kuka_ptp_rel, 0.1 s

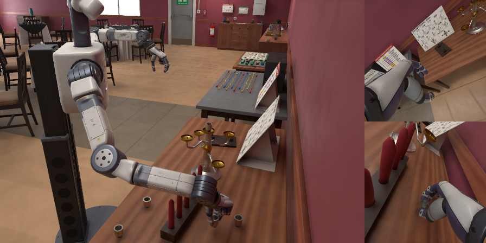R joints 16 49 5 57 79 -74 -73, 500 -563 56, 0 0 -100, 77 64 0, 22, tips 15 28 124, 25 65 125, 6 64 125, -10 41 57, -21 41 52. L joints 39 104 -32 120 106 -54 -4, 430 400 373, 0 0 -100, -91 42 0, 55, tips 15 -12 125, 24 -82 125, 6 -82 126, -10 -40 66, -21 -39 59. Torso joints 720. Base. Camera 223 -1291 769, 19 90 -40, 98 -20 2

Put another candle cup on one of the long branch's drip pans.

R: GRIP(7.2)
